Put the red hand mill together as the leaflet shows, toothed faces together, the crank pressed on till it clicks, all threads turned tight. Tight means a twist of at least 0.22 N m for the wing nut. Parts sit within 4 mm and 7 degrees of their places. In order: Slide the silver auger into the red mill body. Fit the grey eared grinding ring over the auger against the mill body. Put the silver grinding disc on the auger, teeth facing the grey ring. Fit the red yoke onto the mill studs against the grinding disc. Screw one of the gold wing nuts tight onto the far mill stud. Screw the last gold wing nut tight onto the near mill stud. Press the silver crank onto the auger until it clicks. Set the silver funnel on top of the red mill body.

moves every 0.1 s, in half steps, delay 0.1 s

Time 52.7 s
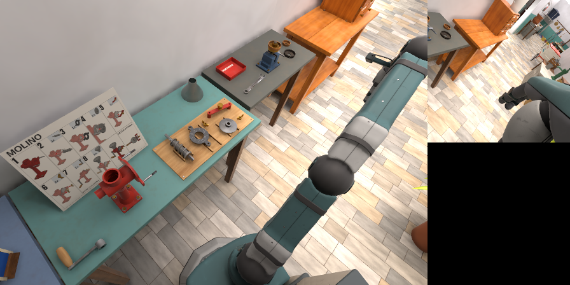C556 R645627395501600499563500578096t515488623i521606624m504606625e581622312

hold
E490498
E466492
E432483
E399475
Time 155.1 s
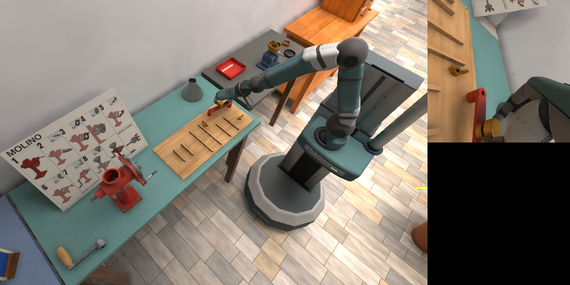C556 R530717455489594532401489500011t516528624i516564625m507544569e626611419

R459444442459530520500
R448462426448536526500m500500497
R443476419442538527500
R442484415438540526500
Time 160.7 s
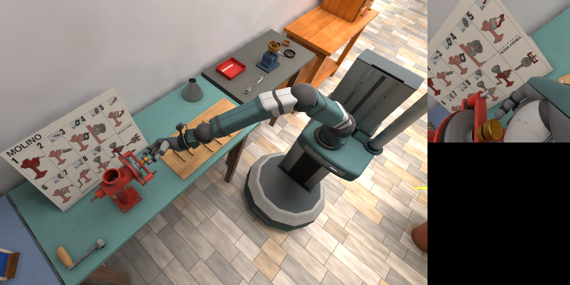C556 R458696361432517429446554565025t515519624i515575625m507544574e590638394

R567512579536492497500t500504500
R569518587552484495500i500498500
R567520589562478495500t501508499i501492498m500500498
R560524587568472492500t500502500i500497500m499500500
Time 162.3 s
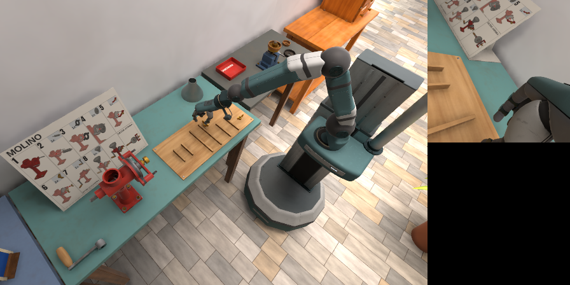C556 R507718426491600500402491517018t515524625i515569625m507544574e612617414

R524512532521480490500
R513506518511488494500
R503502508504496497500
hold
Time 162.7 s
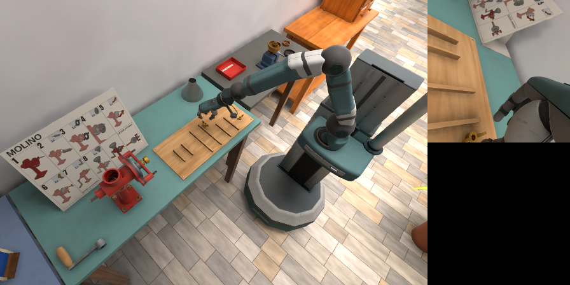C556 R512720433496599514400496501018t515524625i515569625m507544574e613617416

hold
R500518502
R500538502
R500550502
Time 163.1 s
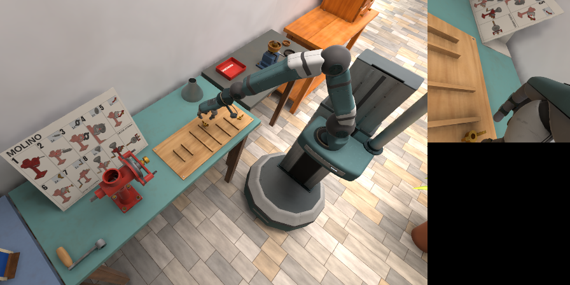C556 R512723433496599514400496501018t515524625i515569625m507544574e611618416

R500546500
R500536500
R500526500500500498500t500506500i500496500
R500516500
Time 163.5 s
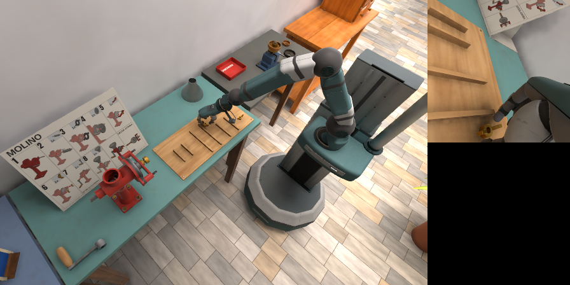C556 R512731434497599514400496501018t515524625i515569625m507544574e607621417

R500508500500500500500t500506500i500495500
R500506500t500506500i500495500
Rt500506499i500495500
Rt500507499i500495500
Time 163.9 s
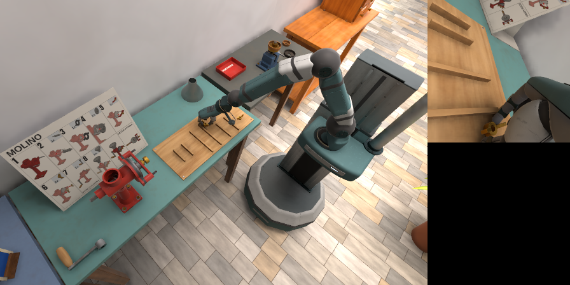C556 R512732434497599514400497501012t515527625i515565625m507544574e606621417

Rt501507499i501495500
Ri501495500
Rt501504499i500497499
Rt502508497i501492497m500500498
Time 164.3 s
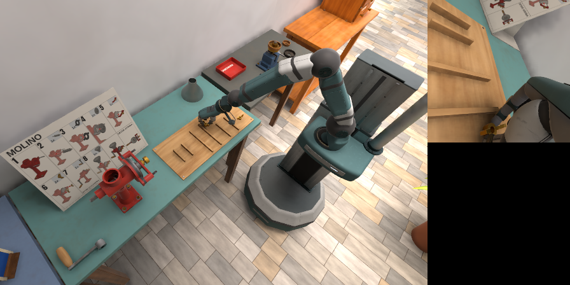C556 R512732434497599514400497502006t514531625i516560626m506544574e606621417

Rt502513496i502488495m500500497
Rt502514496
Rm500500497
R500502498m500500497
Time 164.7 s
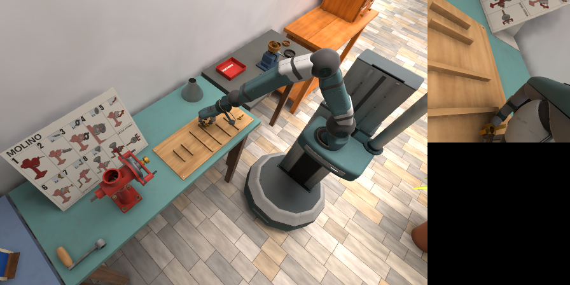C556 R512733434497599514400497501005t514531624i516558625m507544571e606621417

R500492498m500500497
R498476498m500500497
R495454497498502502500t502511497i501491497m500500497
R490438492495506507500t501507498i500495498m500500497
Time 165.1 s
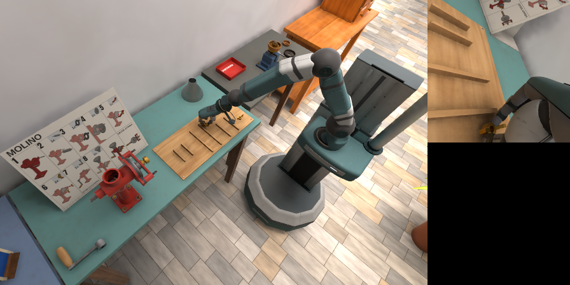C556 R512731434497599514400497501005t515532624i516559625m507544568e607621417

R473430476485518517500t501506499i500496499m500500497
R456434459472528525500
R441448446461534533500i501494499
R432462439452536539500t501507498i501492498m500501499
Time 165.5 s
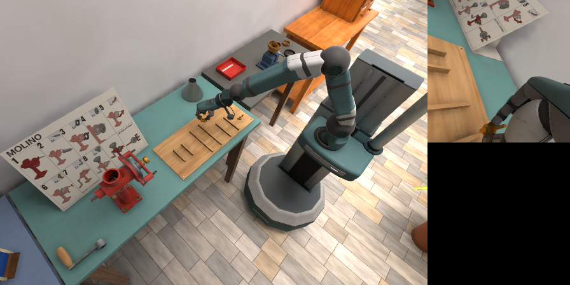C556 R506717429487599504402487514005t515532624i516560625m507544565e612617415

R430472438446534540500t501509497i502491497
R429476436444530541500t501510497i502490497m500501499
R431476435442528539500t501511497i502489496
R432478437438524538500t501512497i502488496
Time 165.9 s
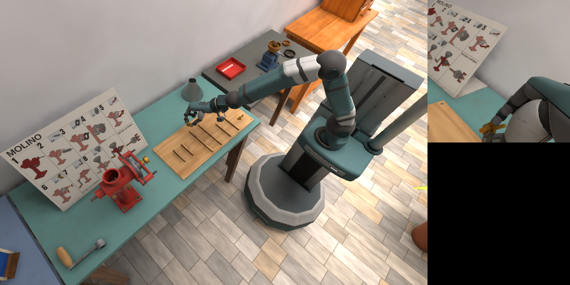C556 R491710415458587475415472545005t515532624i516559625m507545564e608620412

R432478437435520536500
R430480438435516534500t501512496
R427480432435510532500i501488496m500500499
R424482430436506530500
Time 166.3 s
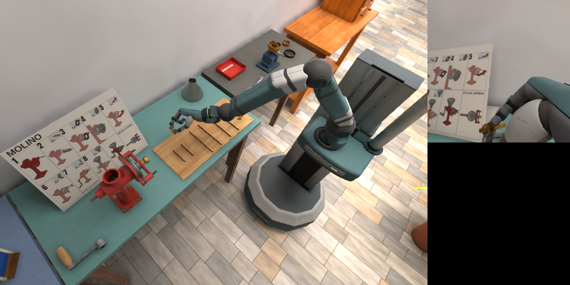C556 R473703399432551447431481570005t515533624i517559625m507545563e596630407

R424486430445500524500
R429490434458496518500
R436494440474496511500
R444496447485494507500
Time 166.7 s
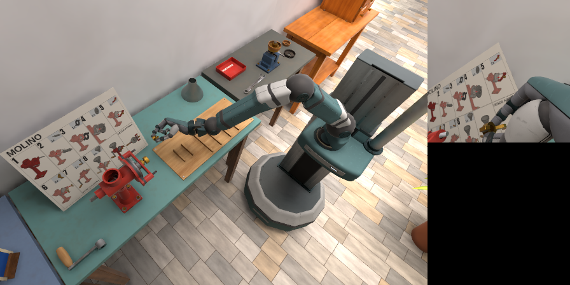C556 R459699385426521436433495574005t515533624i516559625m507545562e587640403

R454498458492496503500
R465500466498496500500
R480500481
Rt500507498i501491497
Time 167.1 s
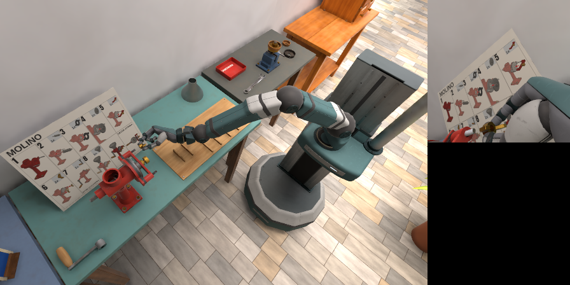C556 R448699375429514431431499572005t515533624i516559625m507545562e581650399

Rt500504499i501495498m500500501
hold
R500498500t500507498i501493498m500499502
R500494498493500493500t500510497i501491497m500500501
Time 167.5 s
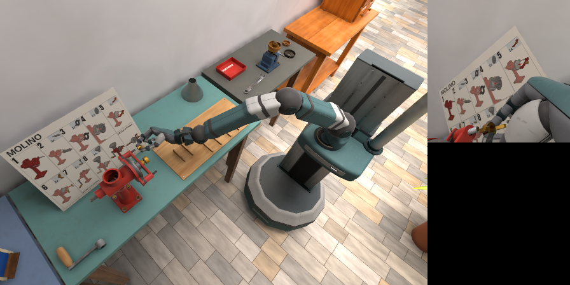C556 R448699375429514431431499572006t515532624i516560625m507545563e581650399

R499490496485502486500i501490497
R499488494483502485500i502490497m500500499
R497490494485502484500
R495494495490502488500
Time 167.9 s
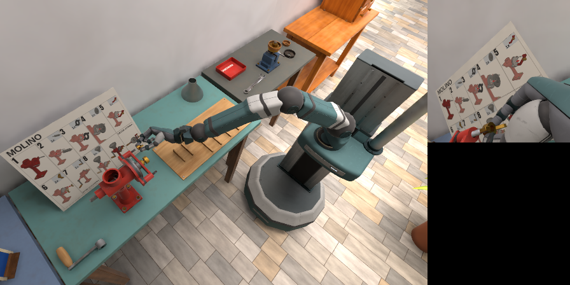C556 R448697374429513431432512572005t514532624i516559625m507545564e583648398

R495496495493500493500
R495500493495500497500
R495502493497500496500
R493500493497500496500
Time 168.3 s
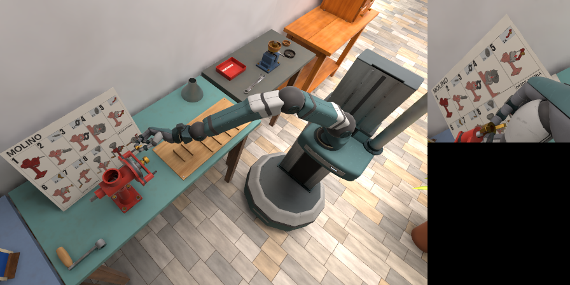C556 R447696372430514430433519572005t514532624i516559625m507545563e582648398

R493500495
R495500497498500498500
hold
hold
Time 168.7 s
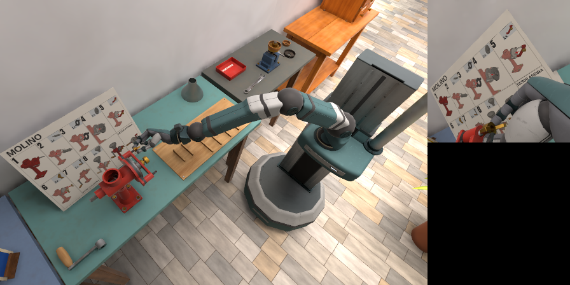C556 R445696371430514430433521571005t514532624i516559625m507545563e582649398

hold
R497500496
R495500493
R493500493
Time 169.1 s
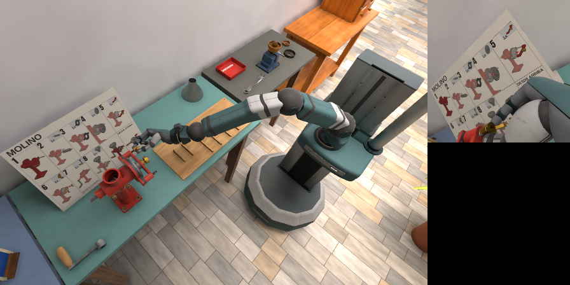C556 R445696371430514430433521571005t514532624i516559625m507545563e582650398

R495500493t502507499i501492498
R495500495500500500500t500502499i500497499
R497500496t500499500i500501500
Rt500497500i500503500
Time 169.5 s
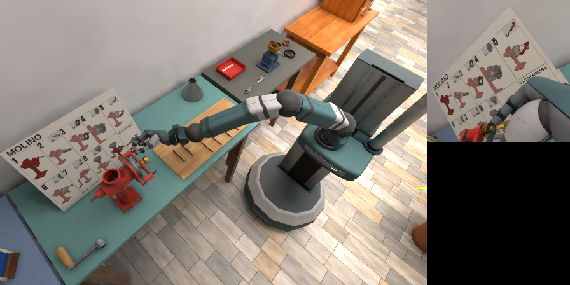C556 R444696370430513430433521571005t514532624i516560625m507545563e581651397

Rt500495500i500505500
Rt501485500i500517500m500501503
R500500500500500500500t501488500i500515500m500499504
Ri500510500m499500506
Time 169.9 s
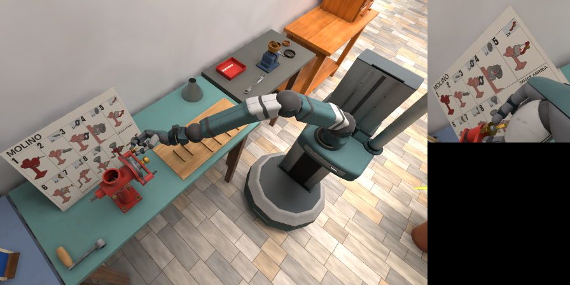C556 R444696369430513430433521571020t514523624i516570626m507545564e581651397

Ri499503500m499500506
Ri499500500m499500506
R500500500498500498500m500499505
R500498500489502494500
